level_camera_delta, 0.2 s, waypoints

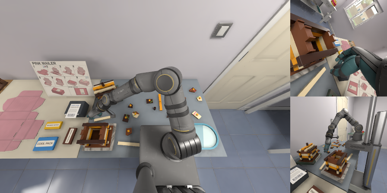R -312 597 220, -23 97 12, -90 -16 -40, 27, tips 13 20 105, 18 59 106, 3 59 105. Base. Head 0 58. Camera 744, 0 85 53, 100 0 0

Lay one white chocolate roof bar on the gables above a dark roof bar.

R500505507504467498499t500500499i500500500m500501500 B500500500 E499498
